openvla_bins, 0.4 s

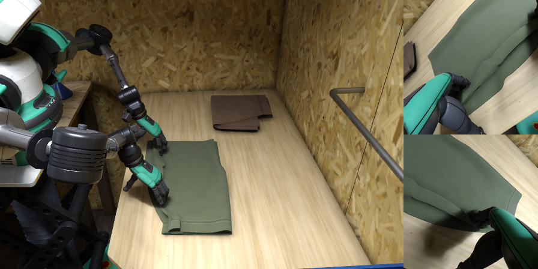R -181 185 1070, -29 80 53, 96 26 13, 96, tips 15 -13 123, 21 106 124, 4 106 125, -13 107 121, -29 104 102. L -209 54 1274, -28 80 53, -96 -25 -14, 96, tips 15 12 123, 21 -106 124, 4 -107 125, -13 -107 122, -27 -102 103. Base. Camera 773, -2 -84 -54

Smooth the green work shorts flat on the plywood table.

114 128 128 128 128 128 255 128 128 128 128 128 128 128 128 128 128 128 128 128 128 128 113 128 129 128 128 128 254 128 128 128 128 128 128 128 128 128 128 128 128 128 128 128 128 128 128
